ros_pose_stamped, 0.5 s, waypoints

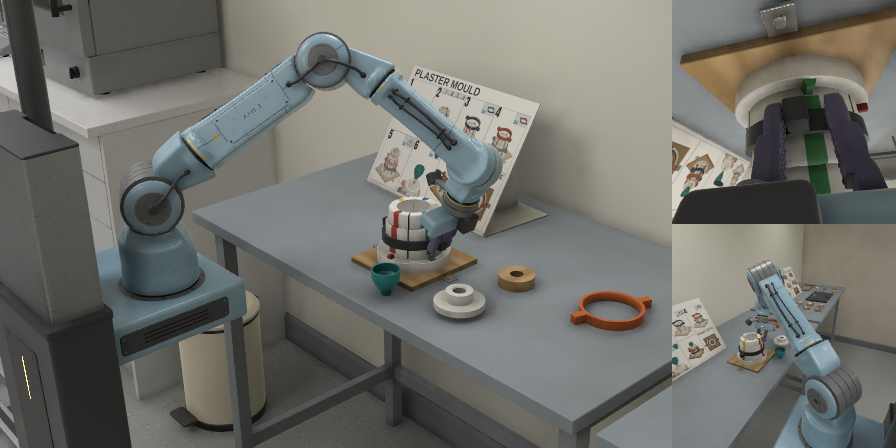R 503 -325 923, 0 38 -93, -100 0 0, 27. Base. Camera -694 -1514 1714, 56 72 -41, 78 -63 -4
pose: {position: {x: 0.5032, y: -0.3251, z: 0.9231}, orientation: {x: -0.695, y: 0.693, z: 0.134, w: 0.137}}
gripper: {position: 0.0273}
base: {forward: 0.0000, left: 0.0000, turn_left: 0.000}

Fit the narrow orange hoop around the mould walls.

pose: {position: {x: 0.5084, y: -0.3468, z: 0.9550}, orientation: {x: -0.712, y: 0.679, z: 0.128, w: 0.126}}
gripper: {position: 0.0343}
base: {forward: 0.0000, left: 0.0002, turn_left: 0.000}
